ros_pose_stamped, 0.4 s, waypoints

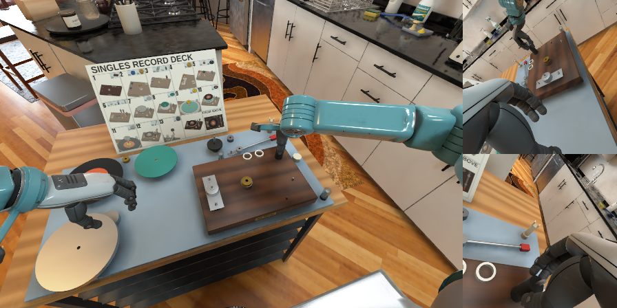R 512 -304 105, 0 0 -100, 82 -57 0, 26, tips 15 25 125, 24 66 126, 6 67 125. L 390 148 173, 1 1 -100, -41 91 0, 50, tips 15 -15 124, 24 -80 125, 6 -79 125. Base. Head -18 49. Camera 143 -24 560, 63 -20 -75, -30 -95 0
right_pose: {position: {x: 0.5124, y: -0.3036, z: 0.1047}, orientation: {x: 0.886, y: 0.464, z: -0.003, w: 0.001}}
right_gripper: {position: 0.0259}
right_thumb: {thumb_x: 0.0148, thumb_y: 0.0253, thumb_z: 0.1247}
right_index: {index_x: 0.0244, index_y: 0.0659, index_z: 0.1256}
right_middle: {middle_x: 0.0063, middle_y: 0.0666, middle_z: 0.1252}
left_pose: {position: {x: 0.3898, y: 0.1477, z: 0.1729}, orientation: {x: -0.210, y: 0.978, z: 0.002, w: 0.003}}
left_gripper: {position: 0.0497}
left_thumb: {thumb_x: 0.0149, thumb_y: -0.0148, thumb_z: 0.1241}
left_index: {index_x: 0.0242, index_y: -0.0795, index_z: 0.1254}
left_middle: {middle_x: 0.0061, middle_y: -0.0794, middle_z: 0.1251}
base: {forward: 0.0000, left: 0.0000, turn_left: 0.000}
head: {pan: -0.310, tilt: 0.848}

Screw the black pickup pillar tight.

right_pose: {position: {x: 0.5110, y: -0.3041, z: 0.1035}, orientation: {x: 0.627, y: 0.779, z: -0.006, w: -0.003}}
right_gripper: {position: 0.0314}
right_thumb: {thumb_x: 0.0148, thumb_y: 0.0235, thumb_z: 0.1247}
right_index: {index_x: 0.0244, index_y: 0.0702, index_z: 0.1255}
right_middle: {middle_x: 0.0063, middle_y: 0.0699, middle_z: 0.1252}
left_pose: {position: {x: 0.3899, y: 0.1476, z: 0.1727}, orientation: {x: -0.210, y: 0.978, z: 0.002, w: 0.003}}
left_gripper: {position: 0.0495}
left_thumb: {thumb_x: 0.0147, thumb_y: -0.0147, thumb_z: 0.1242}
left_index: {index_x: 0.0242, index_y: -0.0797, index_z: 0.1254}
left_middle: {middle_x: 0.0061, middle_y: -0.0790, middle_z: 0.1248}
base: {forward: 0.0000, left: 0.0001, turn_left: 0.000}
